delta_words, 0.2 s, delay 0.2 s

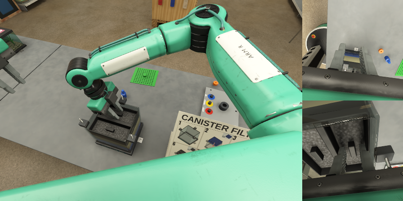R -131 489 272, 34 94 -11, 30 0 96, 26. L -403 321 273, 0 100 -1, 30 1 95, 28. Base. Camera 637, 0 83 56, 100 0 0

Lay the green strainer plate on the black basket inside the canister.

R right 1 up 32 away 1 open 4 L right 0 B500500500
